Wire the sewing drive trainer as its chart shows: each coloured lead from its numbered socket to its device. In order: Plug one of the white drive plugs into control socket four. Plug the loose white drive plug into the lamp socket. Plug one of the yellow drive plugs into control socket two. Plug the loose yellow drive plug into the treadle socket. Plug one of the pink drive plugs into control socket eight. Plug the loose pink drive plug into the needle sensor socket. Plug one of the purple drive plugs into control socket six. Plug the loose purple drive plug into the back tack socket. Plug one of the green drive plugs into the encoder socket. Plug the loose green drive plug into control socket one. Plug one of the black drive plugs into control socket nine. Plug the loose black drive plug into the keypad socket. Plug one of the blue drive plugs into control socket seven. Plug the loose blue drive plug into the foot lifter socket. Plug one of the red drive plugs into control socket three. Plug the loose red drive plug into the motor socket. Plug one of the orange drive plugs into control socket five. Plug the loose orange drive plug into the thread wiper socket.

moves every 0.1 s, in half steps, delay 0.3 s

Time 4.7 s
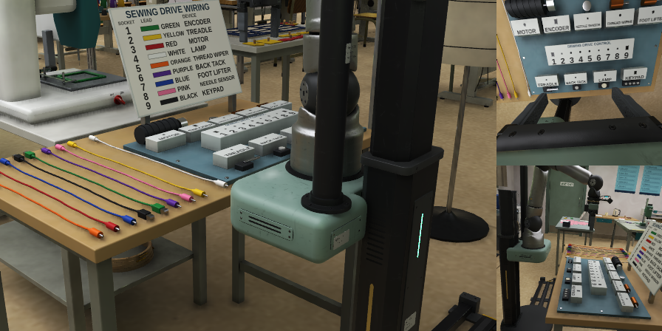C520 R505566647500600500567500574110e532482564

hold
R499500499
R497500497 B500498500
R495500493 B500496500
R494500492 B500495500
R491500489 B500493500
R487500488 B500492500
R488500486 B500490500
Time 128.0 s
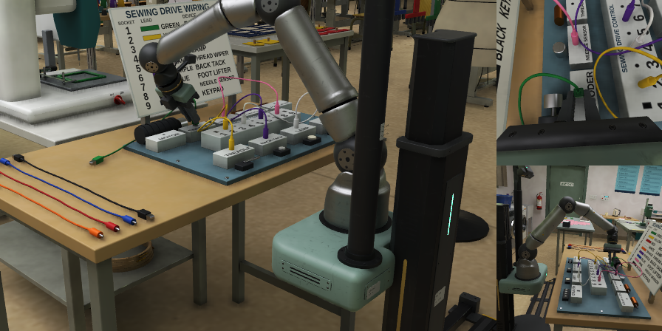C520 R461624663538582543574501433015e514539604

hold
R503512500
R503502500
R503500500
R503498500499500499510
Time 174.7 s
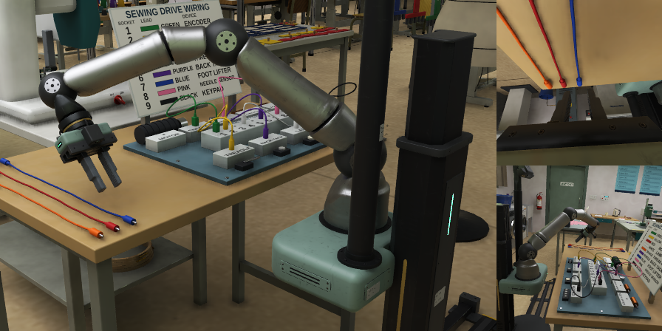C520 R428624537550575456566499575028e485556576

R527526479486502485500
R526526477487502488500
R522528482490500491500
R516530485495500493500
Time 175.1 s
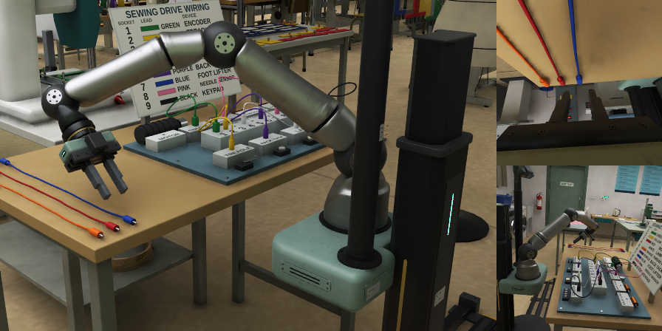C520 R432627533556566450567500574031e484558577

R513528488498500496500
R511526491499500499500
R507516495
hold
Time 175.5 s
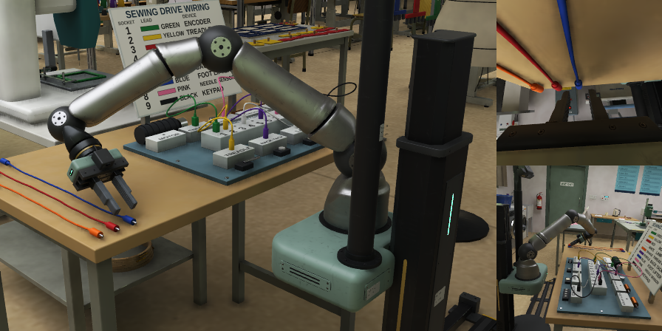C520 R437633529560558445567500574031e482561578

R500500500
R499500501500500500469
R500500500
hold
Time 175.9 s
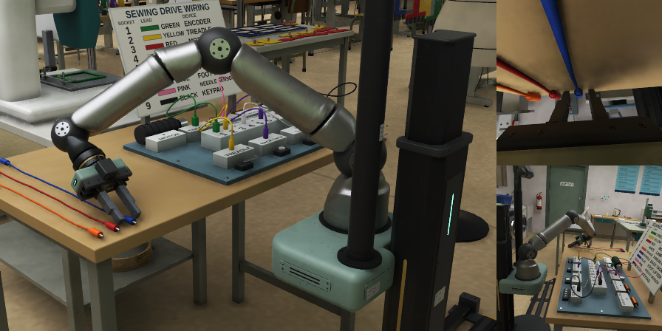C520 R438637528560557445567500574031e481561578

hold
hold
hold
R506480500501502501500
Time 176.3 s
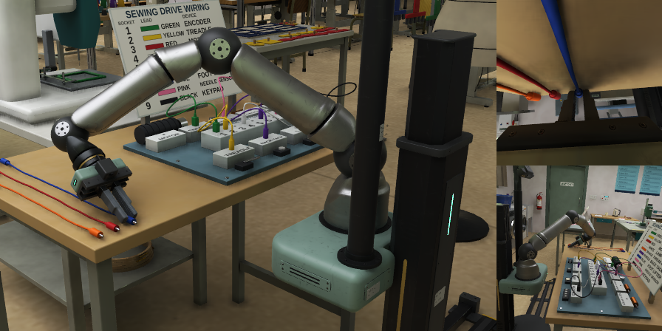C520 R438637528560557445567500574013e481561578

R511456499503502503500
R520434499506504505500
R525422499509506508500
R531410498510506509500
R534406498512508511500
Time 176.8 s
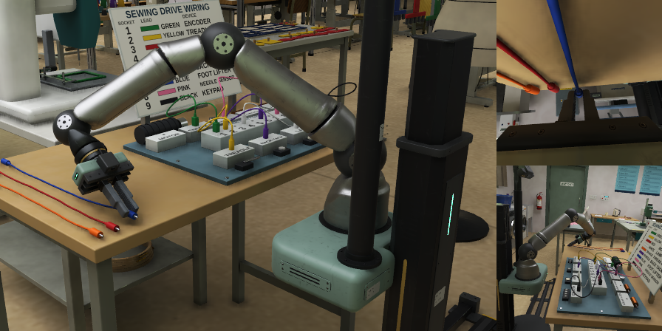C520 R440632528559559445568500573013e484557578

R537404498513510512500
R537402498513510512500
R535404499513508512500
R535404499513508512500
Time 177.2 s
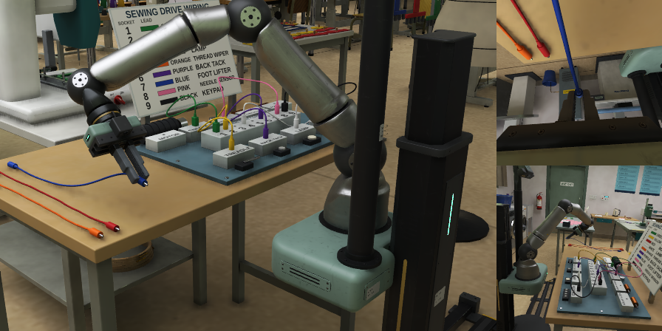C520 R446613527551567447572500569013e499542576

R537404498513508512500
R535406499515508511500
R539406505515510511500
R538410515516510512500
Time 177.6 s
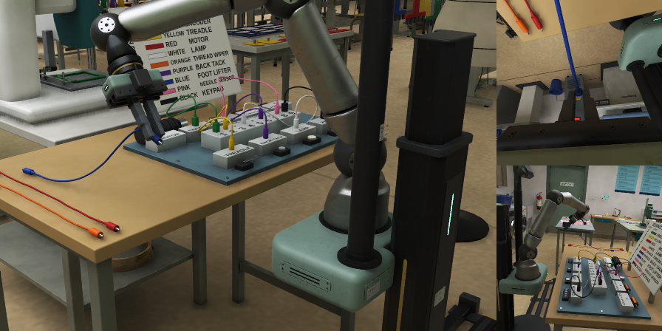C520 R454591527540577451577500564013e518530573

R543424539519510512500
R545444564522512512500
R544468585522512512500
R539490597520510510500
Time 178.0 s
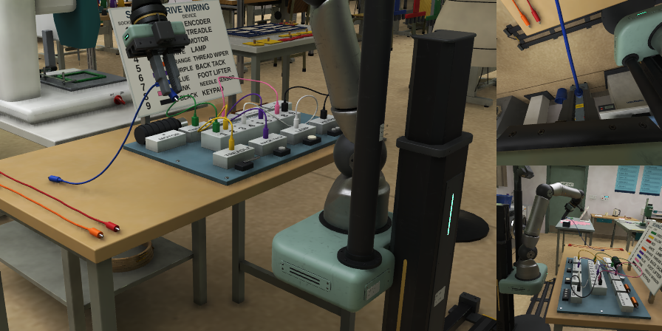C520 R463570529529586458582500558013e534524570

R534504603519510509500
R533514604517510508500
R530518605517508508500
R530518605517508508500
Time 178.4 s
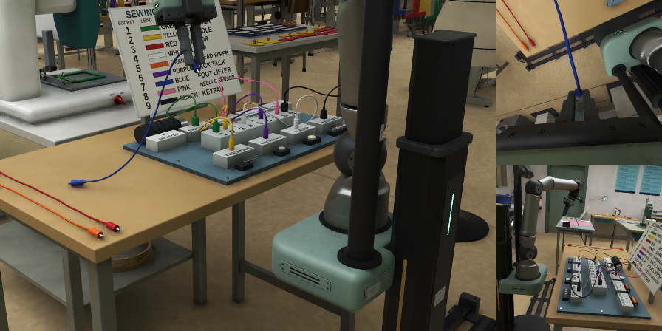C520 R472562546518594470586499550013e551521569

R531516603517508508500
R531516603517510508500
R531516603519510509500
R531516603519508509500
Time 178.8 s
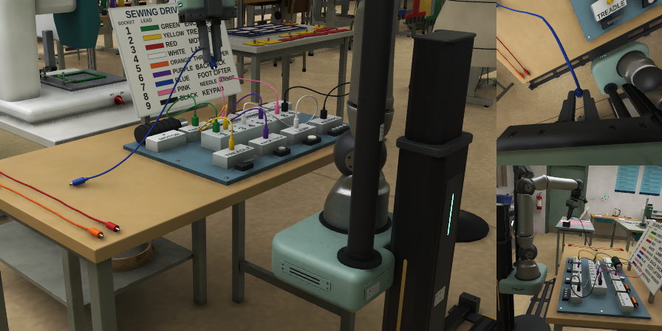C520 R480566570510598481590499544013e562521567

R531516603517508508500
R530516605517510508500e518502500
R533516604519510506500
R533516604519508503500
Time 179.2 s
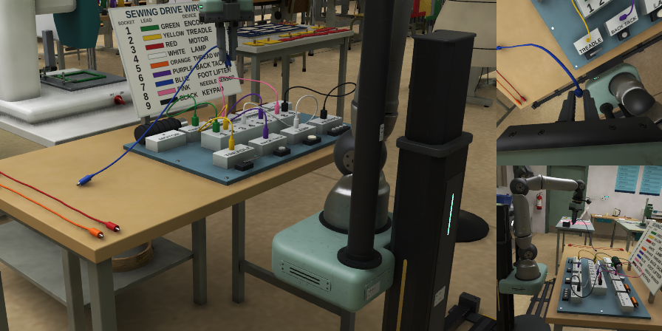C520 R487569593503600494593500537013e569521565

R533516604519508503500
R533514604520510505500
R531514603520510505500
R530516605517508505500
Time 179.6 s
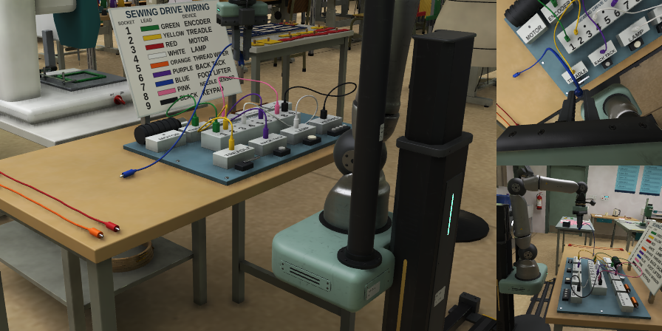C520 R494573616498600507595499530013e572521565

R531516606517508505500
R533514604520510505500
R531514603520510505500
R533518604520510505500
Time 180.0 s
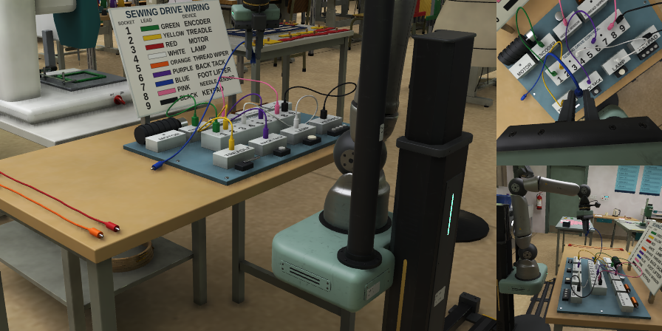C520 R501576639496598521597499524013e570521566

R531530600522510506500
R525548589523510504500
R516572563523512504500
R509590538521512503500
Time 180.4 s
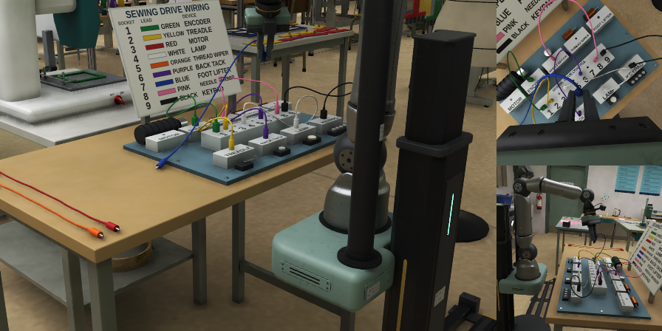C520 R509580663495594535599499516013e565521569

R504598517520510502500
R497600506517508502500
R497586500
R499570499
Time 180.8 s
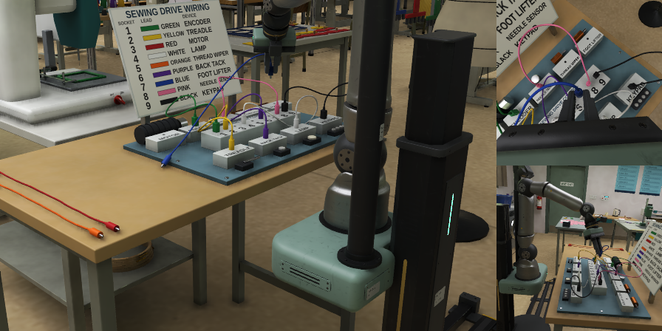C520 R514595677496586550600500508013e561521573

R500550497501500501500
R499530499
R499514499500500500500
hold
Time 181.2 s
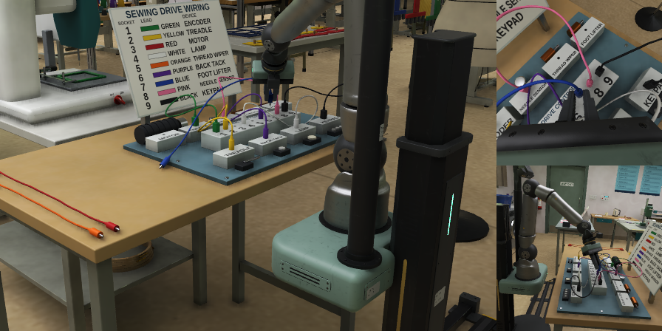C520 R514614678497582557600500504013e555521577

hold
hold
R499506501
R497514503
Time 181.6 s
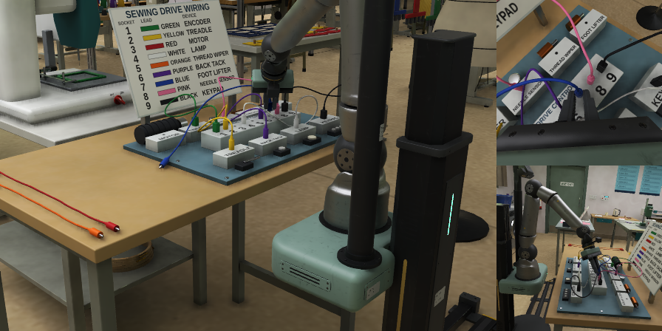C520 R514618678497582557600500504013e554521579

R497518503
R499516501
R500518500
R500524500
R500526500
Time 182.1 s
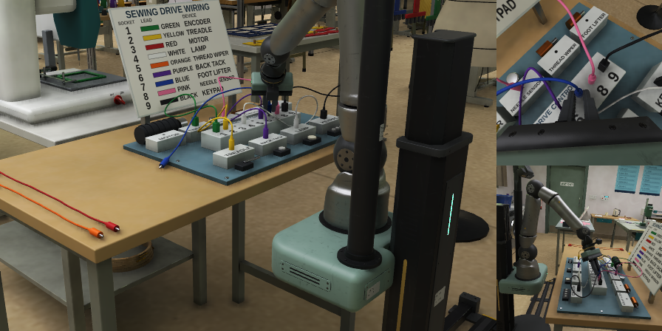C520 R513620678497582557600500504013e552521580

R499526501
R500522500
hold
hold
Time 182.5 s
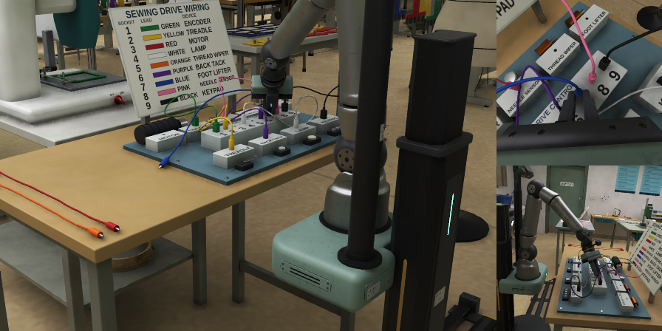C520 R513622678497581558600501504013e551521581

R500510500
R500500500
R500498500
R500498500497500500511
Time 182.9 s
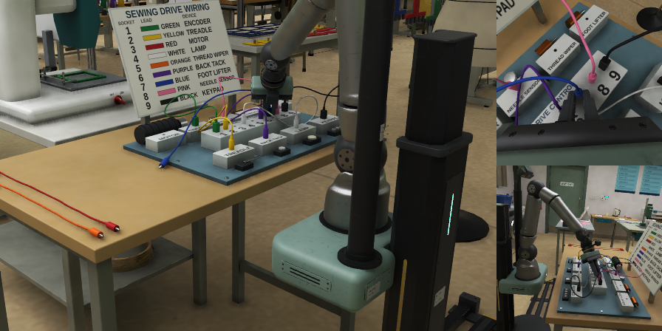C520 R513622678497581559600501504013e551521581

hold
hold
R494498500
R494496500
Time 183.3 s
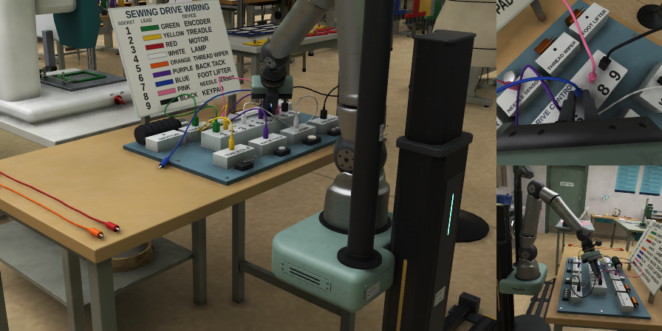C520 R513622678497582557600500504019e551522581

R494482500
R494464500
R496442502497502500500
R500426500490504499505
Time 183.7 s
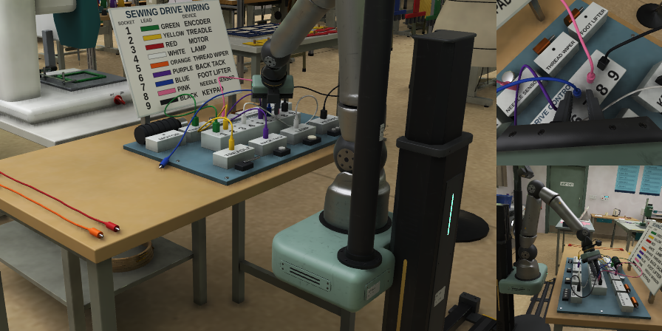C520 R514622678498583556600500504023e552521581

R501412496482506500500
R500406492475510501500
R489408485469512502500
R477416474466512502500
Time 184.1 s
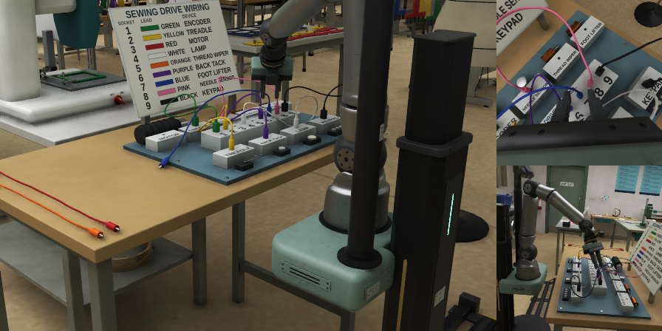C520 R513608678499585552600500502029e556521577

R458436460466512502500
R440458447466512502500
R426480436468512503500
R420494431468510506500
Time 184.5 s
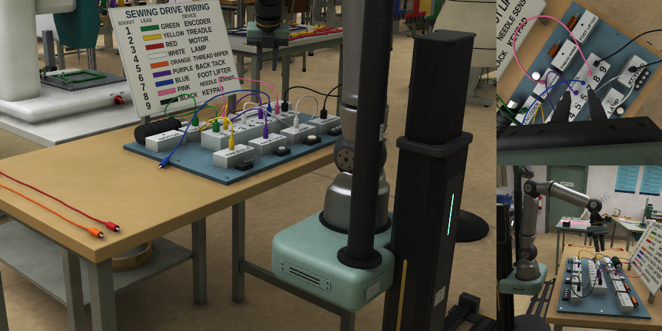C520 R510588674501595531600501493029e555521577

R417500428469510505500
R415502430471512506500
R414504428471512506500
R417510428468510506500
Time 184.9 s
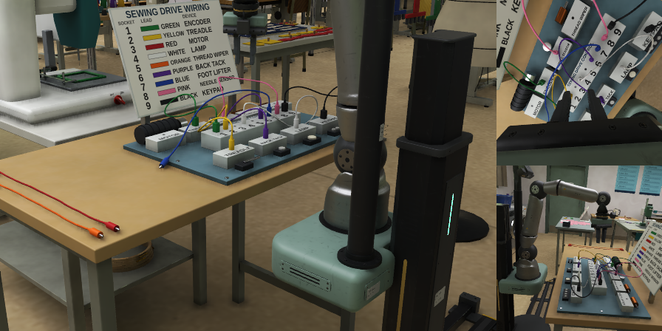C520 R493584659499600506599502485029e548522582

R418524429466510508500
R424536435466512508500
R432554444468514509500
R441568452467512510500e463514518
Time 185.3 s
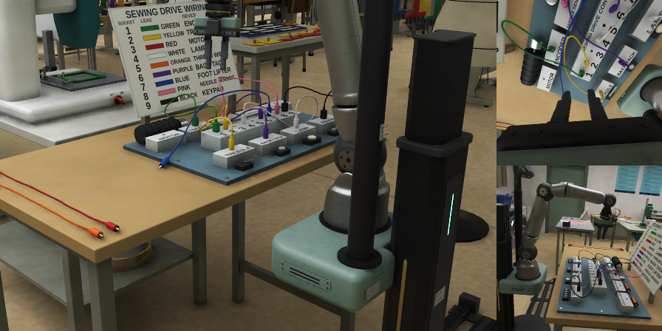C520 R474585643495598483597501476029e540524586

R454576461469512510500
R466576469475510510500
R478558480482508508500
R487540488488506505500
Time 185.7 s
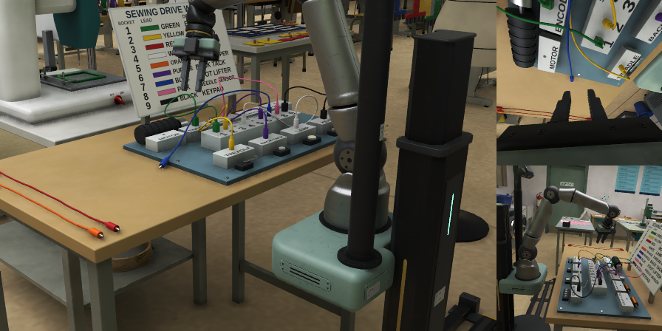C520 R460598631486590460594500467029e532527591

R494522495
hold
hold
hold
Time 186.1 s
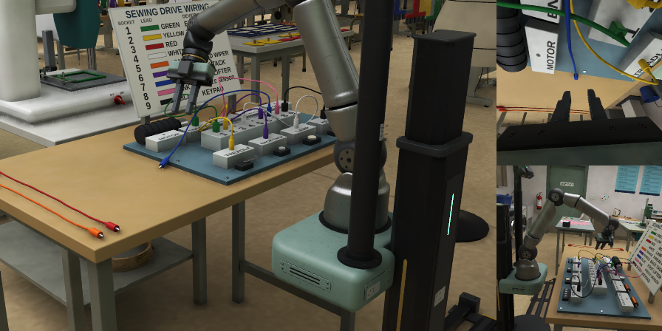C520 R455610627479584450592500462029e527530595

R495510493500504500500
R491522484500508500500
R484536475500512500500
R481546470500516500500
R478554462501520499500
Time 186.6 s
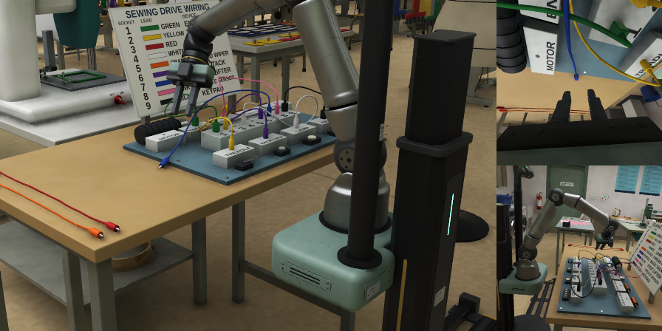C520 R455611626479584450592500461029e527530595

R478558459503522500500
R480552466501518501500
R484544473500512500500
R487536478
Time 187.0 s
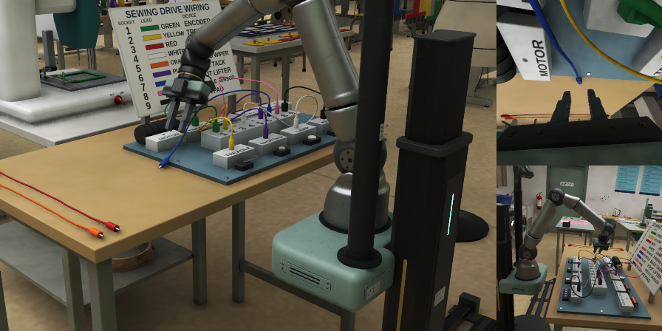C520 R451621619473584453587500450029e526529593

R489532479500504500500
R491530484
R494526486
R497516492
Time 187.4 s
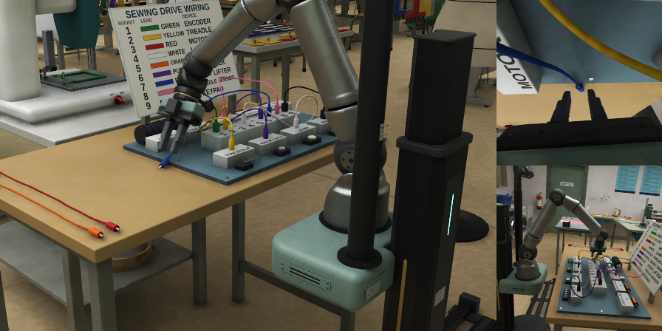C520 R447631613469584456581500442029e523530592

hold
hold
R500500500500500500472
hold
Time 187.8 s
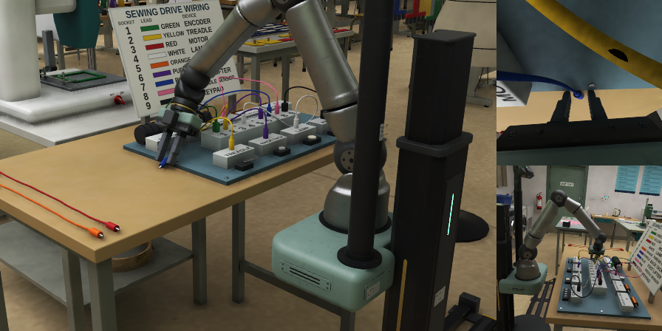C520 R445636610468584456581500441029e521531592

hold
hold
hold
hold
